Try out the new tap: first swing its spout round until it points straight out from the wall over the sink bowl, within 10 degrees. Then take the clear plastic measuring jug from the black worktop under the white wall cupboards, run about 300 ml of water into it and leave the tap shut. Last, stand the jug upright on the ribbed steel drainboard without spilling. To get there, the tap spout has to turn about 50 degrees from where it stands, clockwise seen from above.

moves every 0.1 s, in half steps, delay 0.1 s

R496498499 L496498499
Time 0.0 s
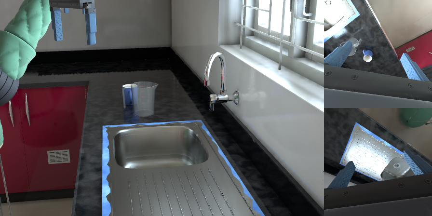C518 R443542509500600500421500561110e425480631 L403543716500600500421500561110e284508754

R501500504502500498500 L498500500
R508504511505500497496 L502506500500502498497
R520512525509498495500 L506514503501506496500
R536522544513496492491 L507518505503508496497
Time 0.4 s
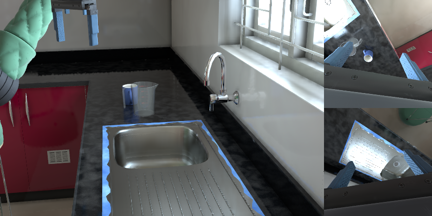C518 R444543510501600502421500561106e425480631 L404544716501600500421500562107e285508755

R551530560520496487500e484506524 L511524506503508496500
R564538572524496486495e481502521 L515532506503510494496
R569540577527494484500e483502518 L519542509503514492500
R571540580529494482495e489502517 L523548510503518492496
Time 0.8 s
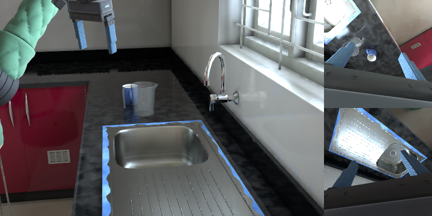C518 R459552526510598519418497557096e422480633 L408552718505600502427502568100e287513757

R570540582529496482500e492502513 L527554510503518492500
R570540582529496482495e494502511 L529556510503518490496
R571540580529494482500e497504508 L529558510505520491500
R571538580529494482496e502504502 L527558510505520491495
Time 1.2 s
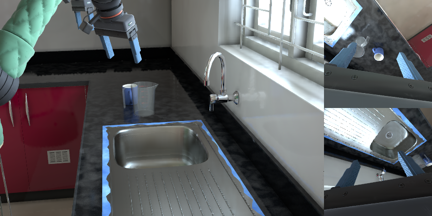C518 R472560541519591537416496554086e421479634 L414563720510599503436504577092e289518760

R571538580529494482500e506504501 L529556510503518490500
R571538580527496482495e510504498 L529556510503518490496
R569538579527496482500e513504494 L529558510505520491500
R571538580529496482495e520506491 L529558510506520489496
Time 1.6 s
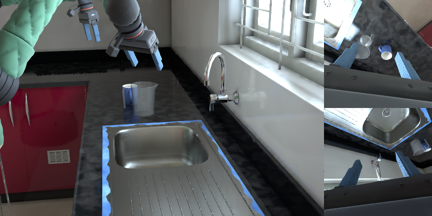C518 R488569558527579555413495550077e422479632 L421576722517598505448505585083e292526763

R571538580529494482500e526510486 L529558510504520488500
R569536577529494482495e531510484 L529556510503520490495
R569534577529496482500e535512481 L529558510505520491500
R571536578529496482495e540516480 L529558510505518491496
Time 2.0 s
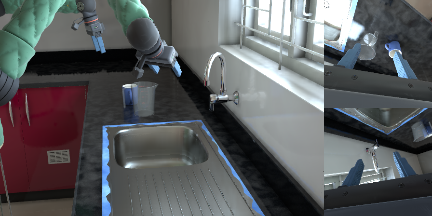C518 R503578575533562571411496545067e427479628 L428589725524597505461505592074e295534766

R569534577527496484500e544520478 L529556510503518490500
R569536577529496484496 L529558510503520490496
R567534577527496482500 L529556510505520491500
R567536577527496482500 L529558508505520491496
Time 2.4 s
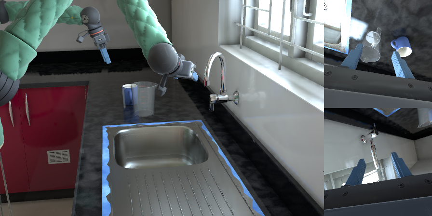C518 R519587592536543583409497541058e436482621 L434602727531595504475504597066e298543768

R560530574522496487500 L529554508503518490500e521546505
R547524566516498490500 L527554510503518490497
R535518562509498493500 L523548510503516490500
R527514561505500495497 L519542509503514492500
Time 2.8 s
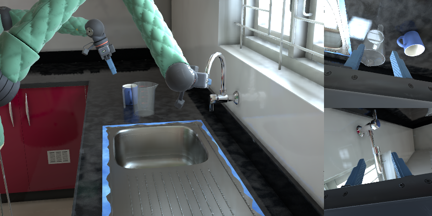C518 R532594608537527589408500538058e445488618 L442615730538593502490502599059e301554770

R525512561502500498497 L517532507503512492500
R523514558 L514526504503510494497
R519512547 L510518502503508496500
R513506534500500498497 L506514501
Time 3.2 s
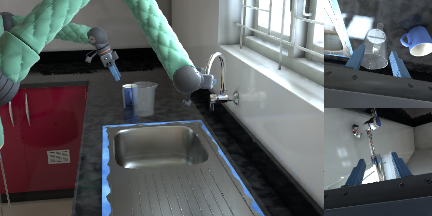C518 R537597620537526589407500538058e446491622 L445621731541591501497500600056e302558770

R504502517 L502506500500502498500
R499498506
L496496499
R496494499500500500464
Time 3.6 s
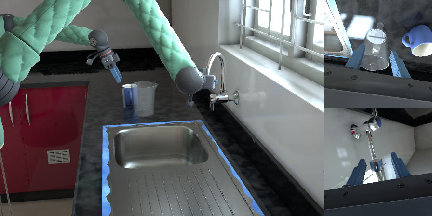C518 R538598623537526589407500538055e446492624 L446623731542591500499500600056e303560770

hold
hold
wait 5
R496496499 L496494499
R494494497
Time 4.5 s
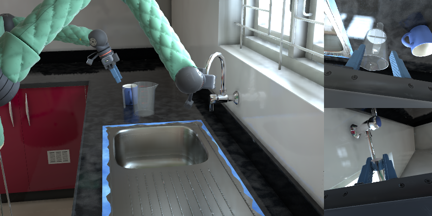C518 R538598623537526589408500538023e446492624 L446623731542591500499500600056e303560770

hold
L494496497
hold
hold
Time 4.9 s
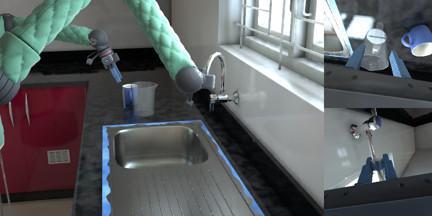C518 R538598623537526589408500538023e446492624 L446623731542591500499500600056e303560770

R492494501
R488494502
R480494509
R474494514
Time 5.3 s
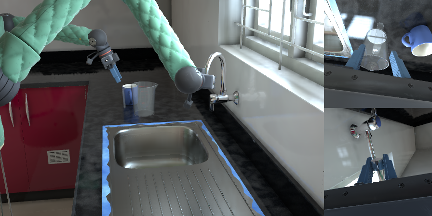C518 R538598624537526589408500539023e445492624 L446623731542591500499500600056e303560770

R468494521
R465494529
R462494535
R466494539
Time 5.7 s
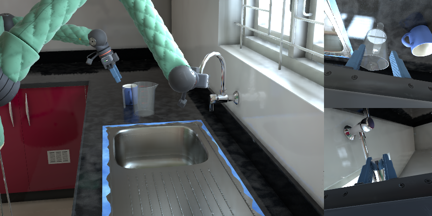C518 R532598628537526589408500539023e441490627 L446623731542591500499500600056e303560770

R470494540500498500507
R471494542
R473494544
R475494545 L498496500
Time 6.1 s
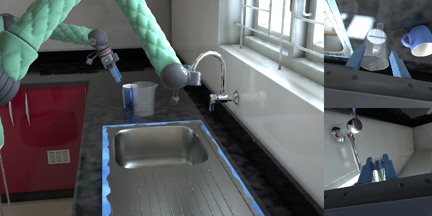C518 R526598636537526589408500539023e435488633 L446623731542591500499500600056e303560770

R481494544
R483496544
R486496536
R490496527
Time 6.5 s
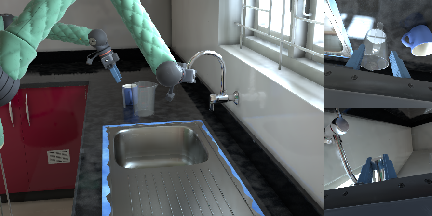C518 R522598646537526589408500539023e430488638 L446623731542591500499500600056e303560770

R493496519
R494496511
hold
R496496501
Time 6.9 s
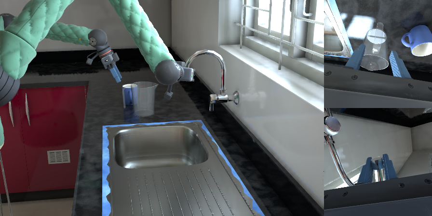C518 R522598650537526589408500538023e427488640 L446623731542591500499500600056e303560770

hold
hold
R496496499500500500527 L500504500
L504514499500500498497
R491494491 L509532497
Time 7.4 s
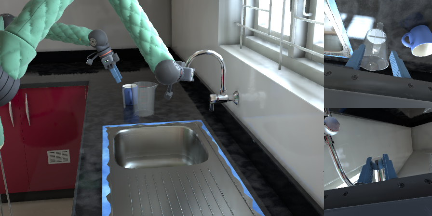C518 R522598650537526589408500539023e427488640 L446624731542591500499500600056e303560770

R487490478 L514546498e527530496
R478484456 L518560499
R477484440500500498507 L523562497500500500497
R493510438502500498500 L520554499
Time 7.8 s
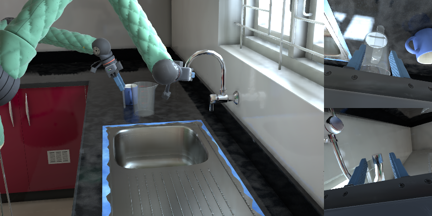C518 R519596644537526589408500539050e427486638 L450635731542591500499500600050e307564770

R517540444504500499497 L520546499
R542568466506498499500 L522538501
R556582488507498497500 L520534499
R561584501507500497500 L514524500
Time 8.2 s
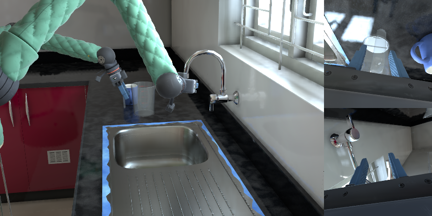C518 R524607635537522590407500538046e440492632 L455645731542591500499500600050e313571768

R554576502505502497496 L508514499500500498460
R544564501505502497500 L500502500500500498460
R536552500 L496496499500500498460
R527538498502500498500 L496494499500500500475
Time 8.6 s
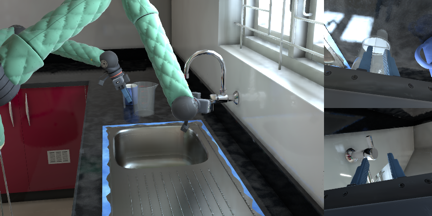C518 R538625635538518591408500538042e459510628 L457648731543590501499500600022e314573768

R514522500
R506508499
hold
L496496499
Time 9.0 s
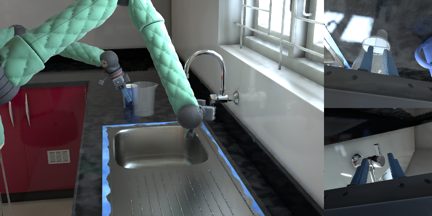C518 R540628635537517591408500538042e462513628 L457648731542591500499500600022e315573768

R496496499
hold
hold
hold
L498486500
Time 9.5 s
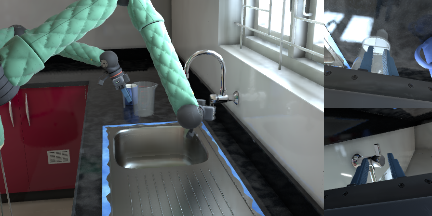C518 R540628635538518591408500538042e462513628 L457648731542591500499500600022e315573768

L496474499
L497452495
L500438484
L509444453500498498500e531474484
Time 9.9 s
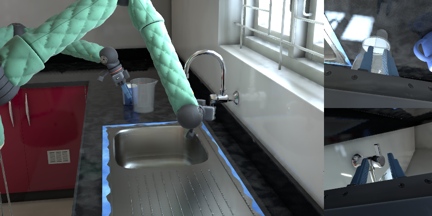C518 R540628635538518591408500538042e462513628 L457642730542591500499500600022e314571768

L518462420500496498500
L523482400500494498500
L524494398500494500500
L524498394500494500500
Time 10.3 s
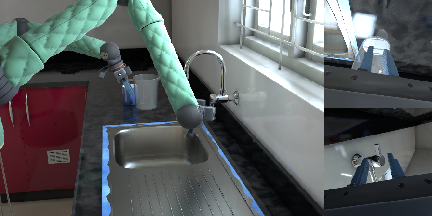C518 R540628635538518591408500538042e462514628 L462636714542591502495500600022e322565764

L524496398500494498500
L522496394498496498500
L522496396498496498500
L524496398500494498500
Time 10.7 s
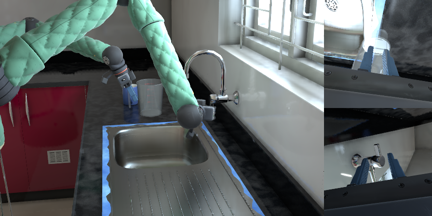C518 R540628635538518591408500538042e461513628 L467636692542591503492500600022e336563756

L524496394500494498500
L524496396500494500500
L524498396500494500500e574504437
L524498396500496498500e573500432
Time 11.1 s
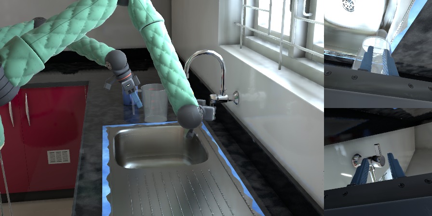C518 R540628635538518591408500538042e461513628 L473636670542591505487500599022e351563745

L524500396500496498500e571506430
L527514405500494498500e569524430
L530532410498494498500
L532560434498496498500
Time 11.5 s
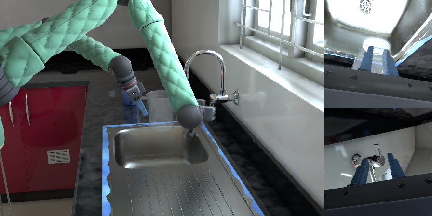C518 R540628635538518591408500538042e461513628 L481641646542591508482500598022e368564727

L532578460500496498500
L531592482
L529594492
L527598496500498498500
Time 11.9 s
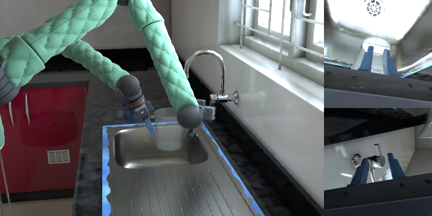C518 R540628635538518591408500538042e461513628 L487657641542591508480500598022e374572720

L527596496
L521584497
L514576498
L506564501
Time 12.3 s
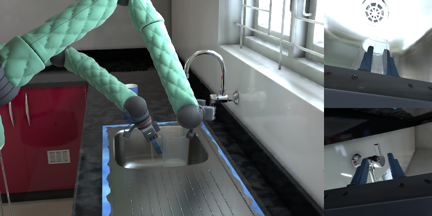C518 R540628635538518591408500538042e461513628 L494679640542590509479500598022e380587713

L502554502
L498540500500498500500
L498528498
L496518497
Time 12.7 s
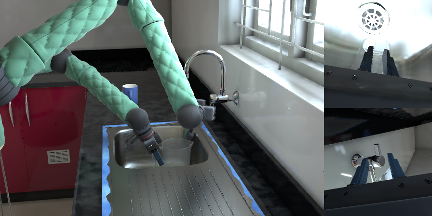C518 R540628635538518591408500538042e461513628 L494689640541591509479500598022e380593711

L498510502
L498504502
hold
hold
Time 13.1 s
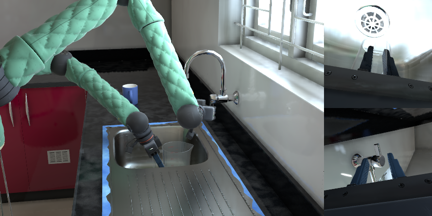C518 R540628635538518591408500538042e461513628 L494691640542590509479500598022e381595710

hold
hold
L498498500500500500534
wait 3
L496496499
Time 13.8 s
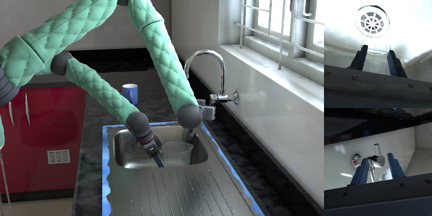C518 R540628635538518591408500538042e461513628 L494692640541591509479500598055e381595710

hold
L496490499
L494482499
L488466498
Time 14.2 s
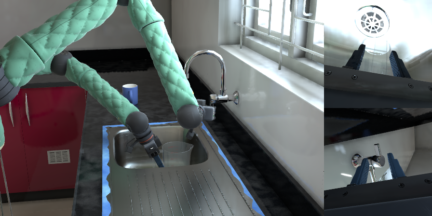C518 R540628635538518591408500538042e461513628 L494690640541591509479500598056e380594711

L482446497
L477424494
L473408494
L469396493
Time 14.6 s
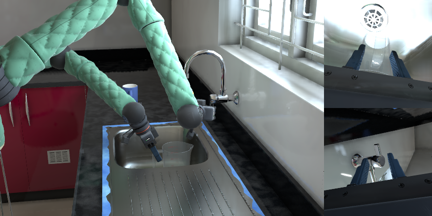C518 R540628635538518591408500538042e461513628 L490679639542590509479500598056e379588714

L469392493
L466394495
L465394501
L464398511500500500503e478460527
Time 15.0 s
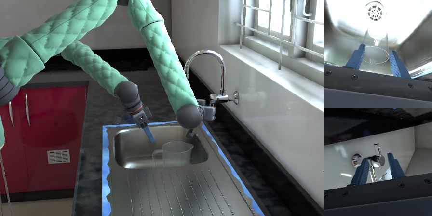C518 R540628635538518591408500538042e461513628 L484657638542590509479500598056e376574719

L461406528e468464538
L458418550500500500504
L457428570
L457446582500500502505
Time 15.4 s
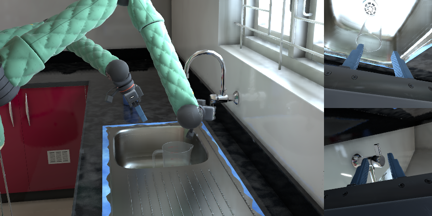C518 R540628635538518591408500538042e461513628 L475637648542590509479500598063e365560731

L458458589
L459466595500500500505
L459468595
L459468597500500500504
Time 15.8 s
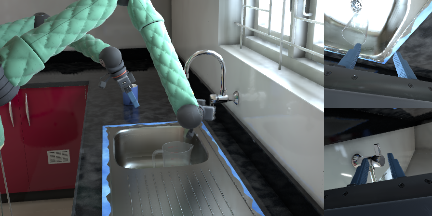C518 R540628635538518591408500538042e461513628 L467630665542590509479500598073e354557741

L459468593
L459468595500500500505
L459468597
R499496504 L459468597500500500505
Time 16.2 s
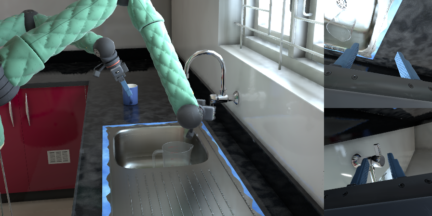C518 R540628635538518591408500538042e461513628 L458623688542590509479500598082e333554756

R504500515 L459466597
R510502530 L459468595500500502505
R516506543 L459468597
R519508549 L461470595500498500504e437500527
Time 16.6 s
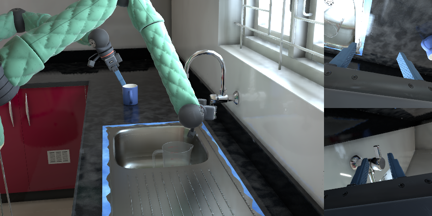C518 R542629640538517591408500538042e461514629 L451617706542591508479501598092e320553762

R518510551 L459468597
R515506545 L459468595502500500505
R511502534e499532532 L459468593
R507500519500500500460e499532532 L459466595500500500505
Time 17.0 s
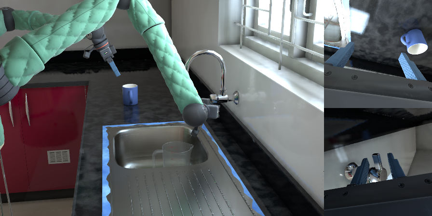C518 R546631651537517591408500538042e460518634 L442611729541591509479500598101e301552769

R501498508500500500460e501526522 L459466597
R498496500500500500460 L462470587500500500503
R498496498500500500470 L466474574
L476480551
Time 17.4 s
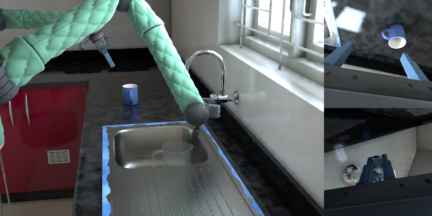C518 R547632652537518591407500538019e460519636 L435605746542591509479500598109e291552772

L482486536
R496496499 L489492521
hold
hold
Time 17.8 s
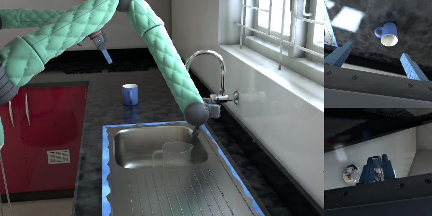C518 R547632652537518591407500538019e460519636 L432603753541591509479500598109e285553773

L498496500
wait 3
R496496497496500499500
R497498495490500498500
R497498491478500497500
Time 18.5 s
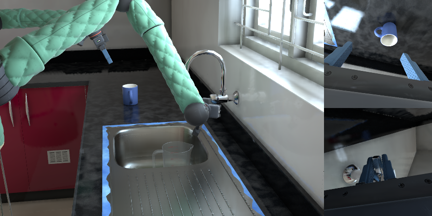C518 R547632652537518591407500538019e460519637 L433603753541591509479500598109e285553773

R498500490470500495500
R498498488466500495500
R498498486462500494500
R498496484462502494500
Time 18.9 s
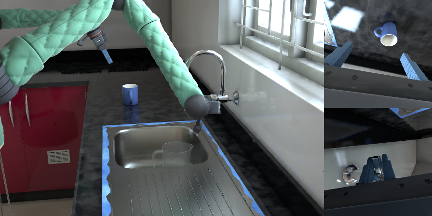C518 R547632650538533586407509537019e454518644 L433603753541591509479500598109e285553773

R498494484462502494500
R498494484462502494500
R499492482460500494500
R498490484462500494500
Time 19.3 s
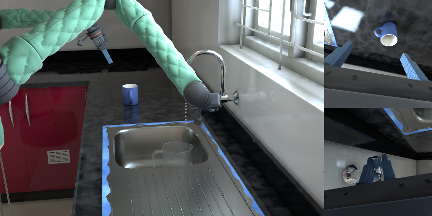C518 R548633647539554574408522533019e444519655 L433603753541591509479500598109e285553773

R498490484463500492500
R498488484465500493500
R498486484465500493500
R498486484467500493500
